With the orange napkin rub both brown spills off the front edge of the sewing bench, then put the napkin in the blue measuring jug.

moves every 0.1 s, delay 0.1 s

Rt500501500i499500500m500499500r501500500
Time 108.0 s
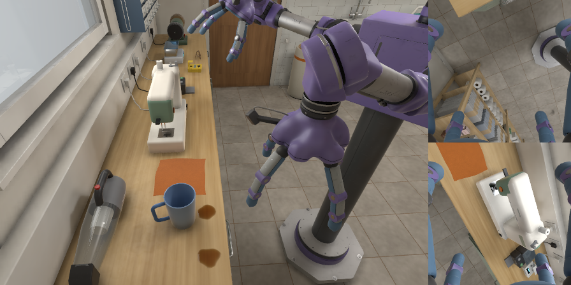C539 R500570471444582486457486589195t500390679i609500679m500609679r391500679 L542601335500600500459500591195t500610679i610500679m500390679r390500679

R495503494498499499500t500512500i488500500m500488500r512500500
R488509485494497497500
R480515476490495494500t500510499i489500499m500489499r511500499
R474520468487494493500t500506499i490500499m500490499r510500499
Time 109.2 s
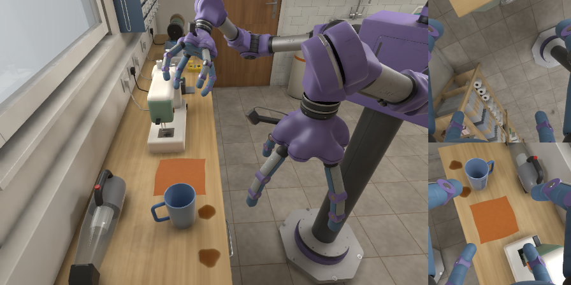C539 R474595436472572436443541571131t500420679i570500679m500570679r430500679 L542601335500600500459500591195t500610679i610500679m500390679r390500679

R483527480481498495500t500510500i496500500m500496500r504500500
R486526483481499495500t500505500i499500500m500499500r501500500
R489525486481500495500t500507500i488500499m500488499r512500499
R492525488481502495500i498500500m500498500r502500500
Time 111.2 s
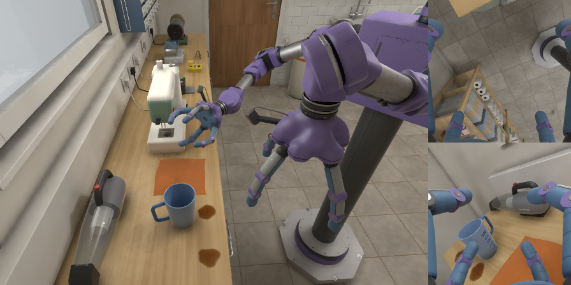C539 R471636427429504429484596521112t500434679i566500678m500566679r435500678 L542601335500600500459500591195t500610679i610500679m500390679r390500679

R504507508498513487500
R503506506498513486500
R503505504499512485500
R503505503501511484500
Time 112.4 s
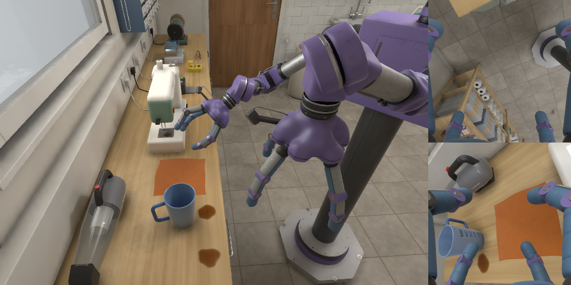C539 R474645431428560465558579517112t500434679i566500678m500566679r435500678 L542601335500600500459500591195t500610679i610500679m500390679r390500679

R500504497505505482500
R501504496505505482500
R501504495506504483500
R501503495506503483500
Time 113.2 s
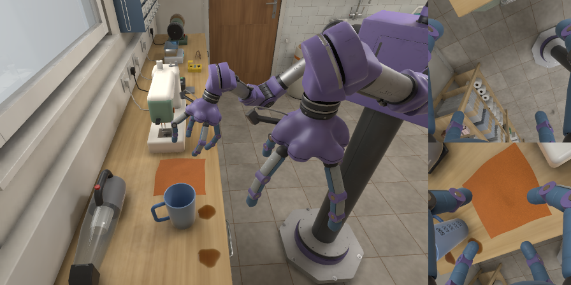C539 R477649427465592482591538519112t500434679i566500678m500566679r435500678 L542601335500600500459500591195t500610679i610500679m500390679r390500679

R500501497503501494500
R500500499
hold
hold
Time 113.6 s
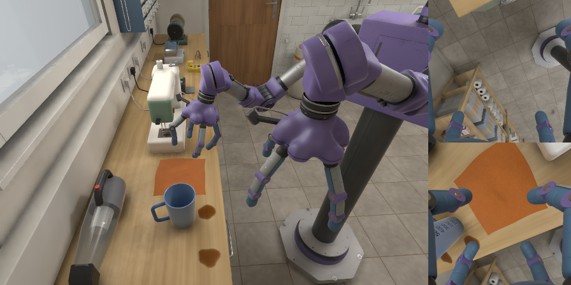C539 R477649426470594485593532519112t500434679i566500678m500566679r435500678 L542601335500600500459500591195t500610679i610500679m500390679r390500679

hold
R497504498501501498500
R493508496502504496500
R489510494503506493500
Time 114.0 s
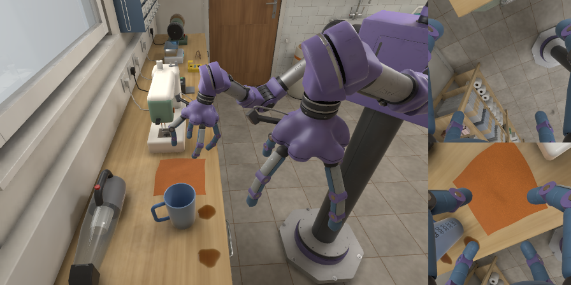C539 R476651426473595486594529517112t500434679i566500678m500566679r435500678 L542601335500600500459500591195t500610679i610500679m500390679r390500679

R487510493503507491500
R486510492504509490500
R486510492505510489500
R488509493505510489500
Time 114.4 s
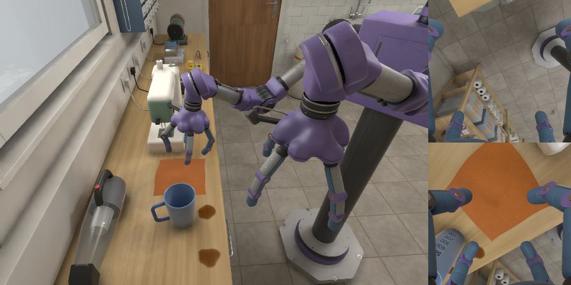C539 R470656423487599494599513506112t500434679i566500678m500566679r435500678 L542601335500600500459500591195t500610679i610500679m500390679r390500679

R489510494504509489500
R489514494503507492500
R489519493502504496500
R492520495
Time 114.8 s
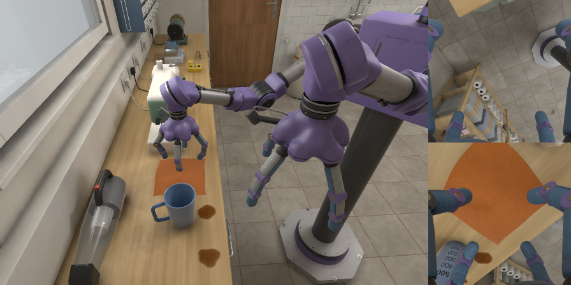C539 R466661421500600500600500496112t500434679i566500678m500566679r435500678 L542601335500600500459500591195t500610679i610500679m500390679r390500679

R495515498
R498505500
R499498500
R500498500
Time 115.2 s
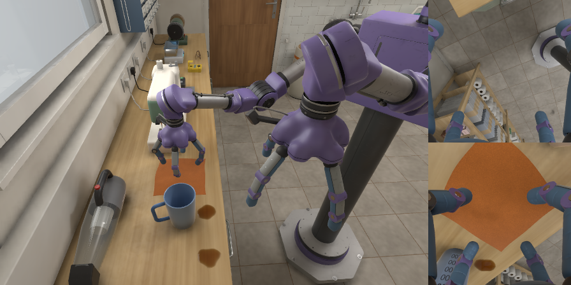C539 R465665420500600500600500496112t500434679i566500678m500566679r435500678 L542601335500600500459500591195t500610679i610500679m500390679r390500679

R500502500
R500503500
R500503500
R500502500
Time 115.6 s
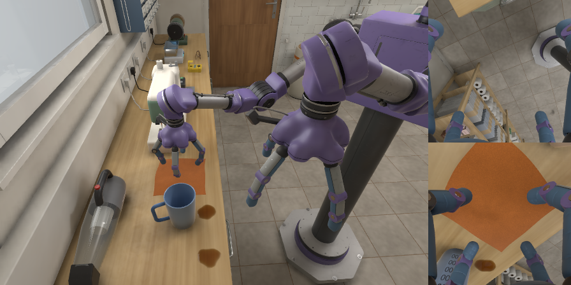C539 R465666420499600500600501496112t500434679i566500678m500566679r435500678 L542601335500600500459500591195t500610679i610500679m500390679r390500679

R500502500
hold
hold
hold
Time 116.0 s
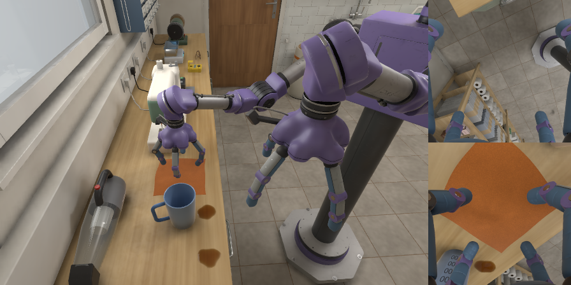C539 R465667420499600500600501496112t500434679i566500678m500566679r435500678 L542601335500600500459500591195t500610679i610500679m500390679r390500679

hold
R500501500
R500502500
R500502500
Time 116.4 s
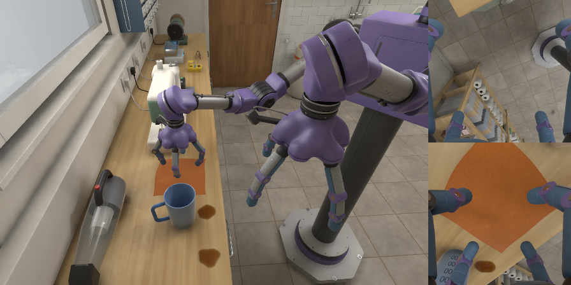C539 R465667420499600500600501496112t500434679i566500678m500566679r435500678 L542601335500600500459500591195t500610679i610500679m500390679r390500679

R500502500
hold
hold
hold
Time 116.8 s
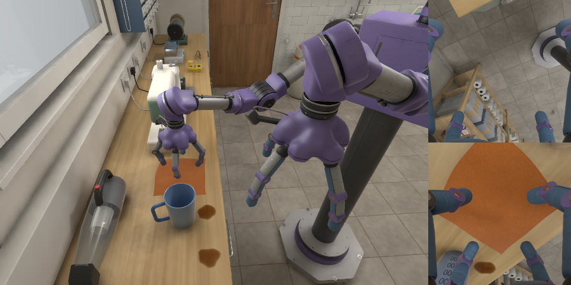C539 R465668420499600500600501496112t500434679i566500678m500566679r435500678 L542601335500600500459500591195t500610679i610500679m500390679r390500679

hold
R500501500
R500502500
R500502500
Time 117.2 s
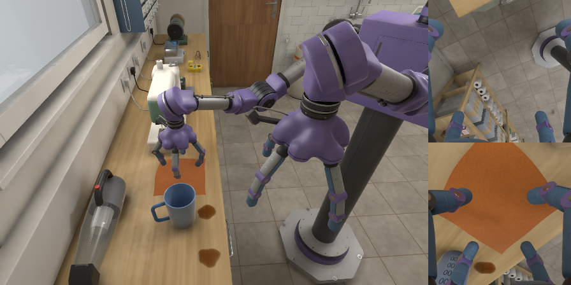C539 R465668420499600500600501496112t500434679i566500678m500566679r435500678 L542601335500600500459500591195t500610679i610500679m500390679r390500679

hold
R500501500
hold
hold
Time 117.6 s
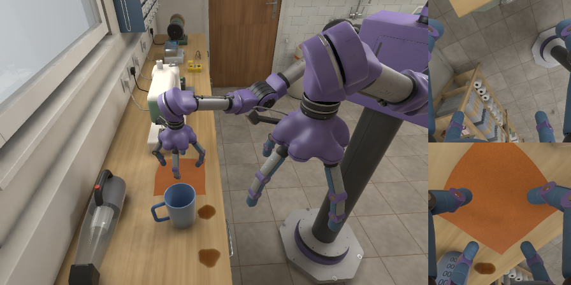C539 R465668420499600500600501496112t500434679i566500678m500566679r435500678 L542601335500600500459500591195t500610679i610500679m500390679r390500679

hold
hold
R500501500
R500502500
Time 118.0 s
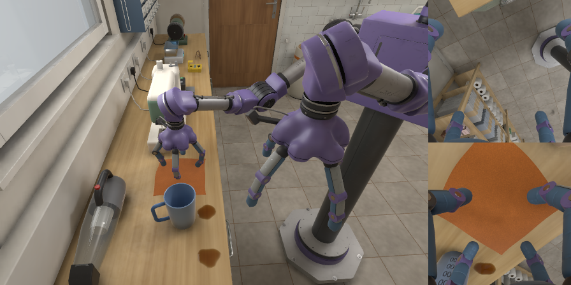C539 R465668420499600500600501496112t500434679i566500678m500566679r435500678 L542601335500600500459500591195t500610679i610500679m500390679r390500679

R500502500
hold
R500501500
hold
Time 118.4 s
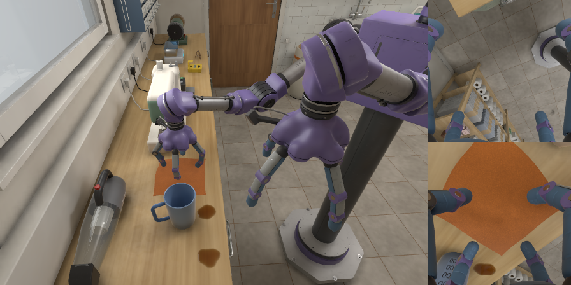C539 R465669420499600500600501496112t500434679i566500678m500566679r435500678 L542601335500600500459500591195t500610679i610500679m500390679r390500679

hold
hold
R500502500
R500508500500500499500
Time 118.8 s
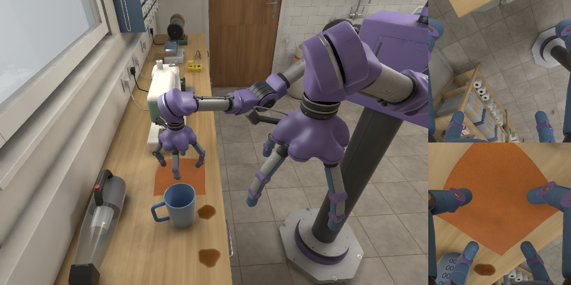C539 R465669420499600500600501496112t500434679i566500678m500566679r435500678 L542601335500600500459500591195t500610679i610500679m500390679r390500679

R499512500
R499512500
R499510500
R500509500
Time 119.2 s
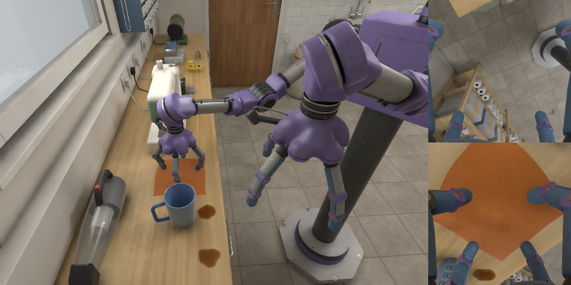C539 R464674420500600500600500496112t500434679i566500678m500566679r435500678 L542601335500600500459500591195t500610679i610500679m500390679r390500679

R499506499
hold
hold
R500500500
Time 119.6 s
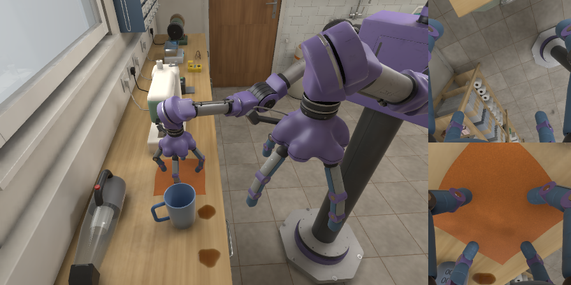C539 R464676420500600500600500496112t500434679i566500678m500566679r435500678 L542601335500600500459500591195t500610679i610500679m500390679r390500679

R500502500
R500502500
R501502500
hold
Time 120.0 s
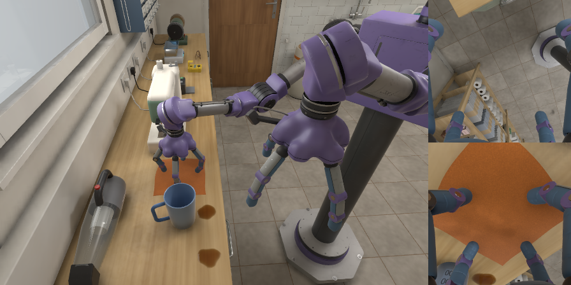C539 R464676420500600500600500496112t500434679i566500678m500566679r435500678 L542601335500600500459500591195t500610679i610500679m500390679r390500679

R500501500
hold
hold
R500504500
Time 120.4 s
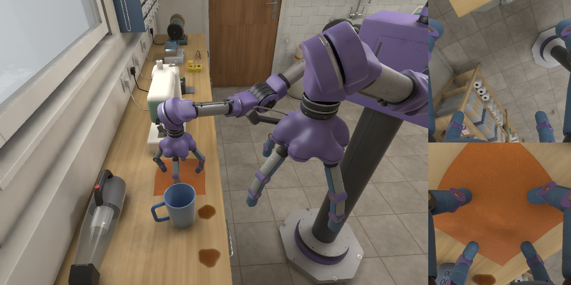C539 R464677420500600500600500496112t500434679i566500678m500566679r435500678 L542601335500600500459500591195t500610679i610500679m500390679r390500679

R500508500
R500510500
R500508500
R500506500
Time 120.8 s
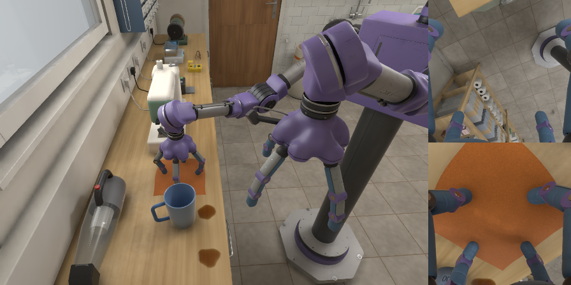C539 R464680420500600500600500496112t500434679i566500678m500566679r435500678 L542601335500600500459500591195t500610679i610500679m500390679r390500679

R500504500500500501500
R500502500
hold
hold
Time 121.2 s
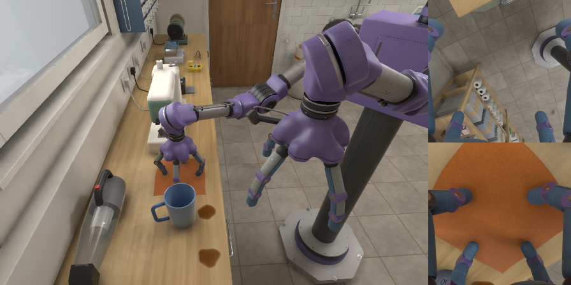C539 R464681420500600500600500496112t500434679i566500678m500566679r435500678 L542601335500600500459500591195t500610679i610500679m500390679r390500679

R500502500
hold
R500503500
hold
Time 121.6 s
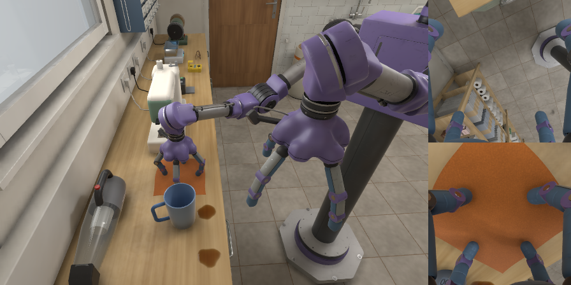C539 R464681420500600500600500496112t500434679i566500678m500566679r435500678 L542601335500600500459500591195t500610679i610500679m500390679r390500679

hold
Ri500500501
hold
Rm499500500
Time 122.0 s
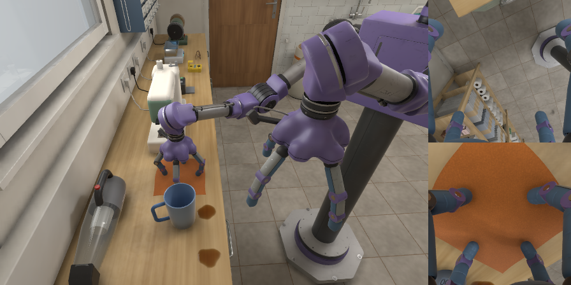C539 R464681420500600500600500496112t500434679i566500679m500566679r435500678 L542601335500600500459500591195t500610679i610500679m500390679r390500679

hold
hold
Rt500505500i495500500m500495500r505500500
hold
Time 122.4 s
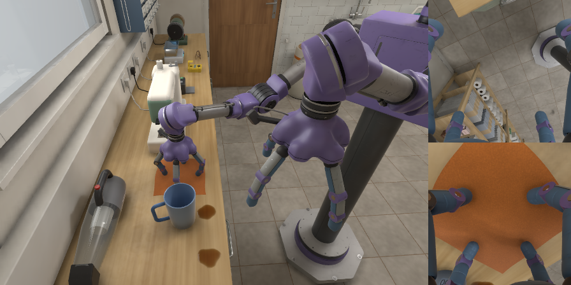C539 R464681420500600500600500496112t500434679i565500679m500566679r434500678 L542601335500600500459500591195t500610679i610500679m500390679r390500679

Rt500505500i495500500
Rt500505500i495500500m500495500r504500500
Rt500505500i495500500m500495500r504500500
Rt500505500i495500500r504500500
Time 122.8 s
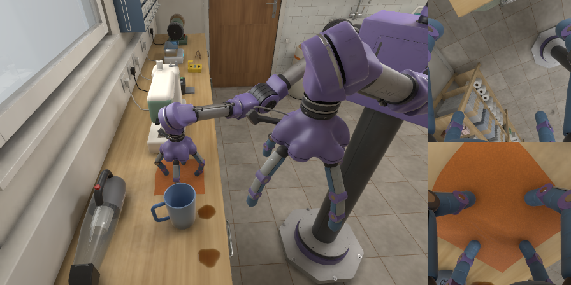C539 R464681420500600500600500496101t500441679i561500679m500562679r439500678 L542601335500600500459500591195t500610679i610500679m500390679r390500679

Rt500505500i495500500m500495500r504500500
Rt500505500i495500500r504500500
Rt500505500i495500500m500496500r504500500
Rt500505500i495500500m500496500r500500501
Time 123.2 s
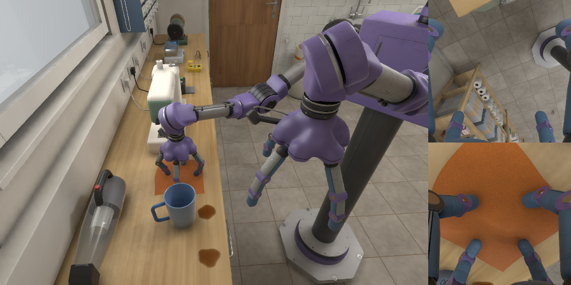C539 R464681420500600500600500496090t500447679i557500679m500558678r443500678 L542601335500600500459500591195t500610679i610500679m500390679r390500679

Rt500505500i495500500m500496500
Rt500505500i495500500m500496500r498500500
Rt500505500i495500500m500496500r498500500
Rt500505500i495500500m500496500
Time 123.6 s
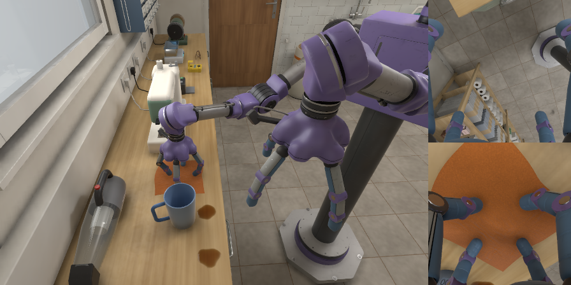C539 R464681420500600500600500496079t500455679i551500679m500554678r443500679 L542601335500600500459500591195t500610679i610500679m500390679r390500679

R500502500t500505500i495500500m500496500
Rt500505500i495500500m500496500
Rt500505500i495500500m500496500
Rt500505500i495500500m500496500
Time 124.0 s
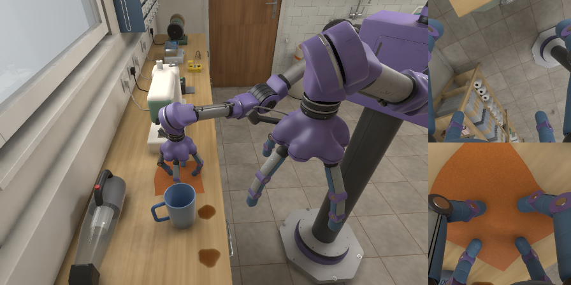C539 R464681420500600500600500496070t500460679i547500679m500550678r443500679 L542601335500600500459500591195t500610679i610500679m500390679r390500679

Rt500505500i495500500m500502500
Rt500505500i496500500
Rt500505500i496500500
Rt500505500i496500500
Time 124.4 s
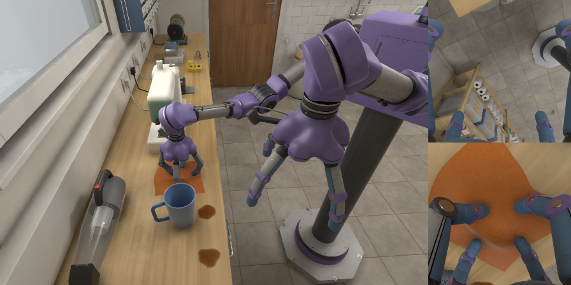C539 R464681420500600500600500496064t500466679i542500679m500550678r443500678 L542601335500600500459500591195t500610679i610500679m500390679r390500679

Rt500505500i496500500m500501501
R500503500t500505500i496500500m500501501
Rt500505500i496500500
Rt500505500i496500500
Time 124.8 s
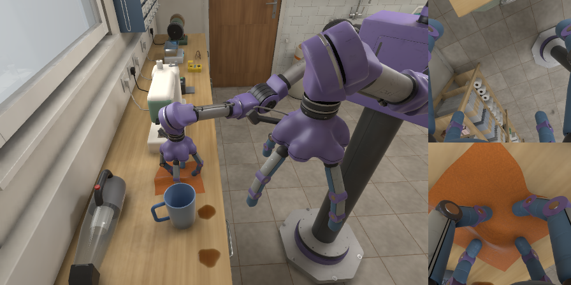C539 R464681420500600500600500496058t500472679i538500679m500550678r443500678 L542601335500600500459500591195t500610679i610500679m500390679r390500679

Rt500505500i501500500
Rt500505500i501500500
R501502500t500505500
Rt500505500
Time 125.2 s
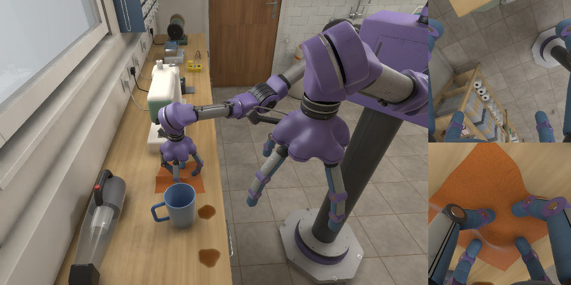C539 R464681420500600500600500496052t500478679i537500679m500550678r443500679 L542601335500600500459500591195t500610679i610500679m500390679r390500679

Rt500505500
R500503501t500505499
Rt500505500
Rt500505500
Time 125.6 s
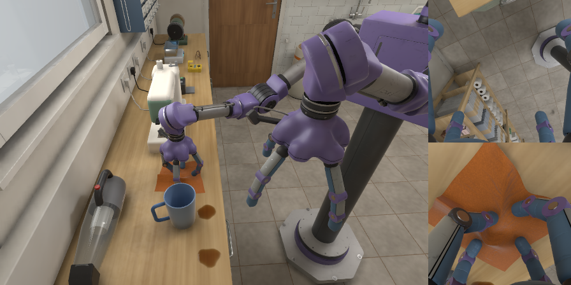C539 R464681420500600500600500496045t500485679i537500678m500550678r443500679 L542601335500600500459500591195t500610679i610500679m500390679r390500679

Rt500504500
R501503500t500505500
Rt500505500
Rt500505500
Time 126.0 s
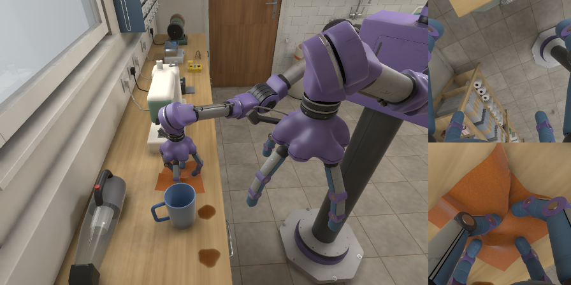C539 R464681420500600500600500496040t500490679i537500678m500550679r443500679 L542601335500600500459500591195t500610679i610500679m500390679r390500679

Rt500505500
Rt500506501
Rt500507499i493500498m500493499r508500499
Rt500513490i478500491m500477493r523500494
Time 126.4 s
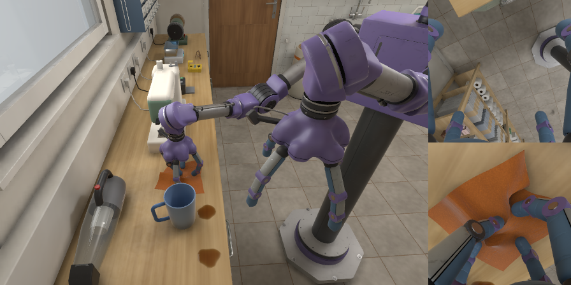C539 R464681420499600500600501496031t500499680i537500678m500550679r444500679 L542601335500600500459500591195t500610679i610500679m500390679r390500679

Rt500520483i467500483m500464486r536500488
Rt500521486i469500483m500466485r533500487
Rt500513494i480500489m500479490r521500491
R500501500i480498490m499480491r509500498
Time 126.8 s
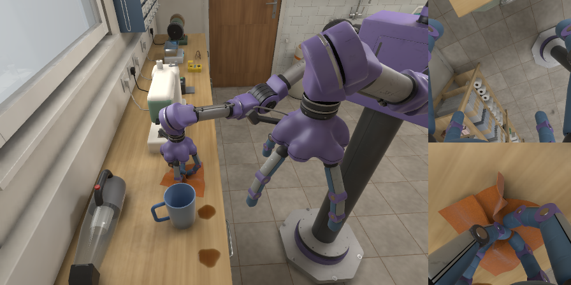C539 R464682420500600500600500496000t500513671i518503671m501531674r480500666 L542601335500600500459500591195t500610679i610500679m500390679r390500679

R500502500t500511493i480497489m499477489r503500501
Ri480497488m499475487
R500502500i480497488r502500500
R500503500t500510492m499474486r502500499
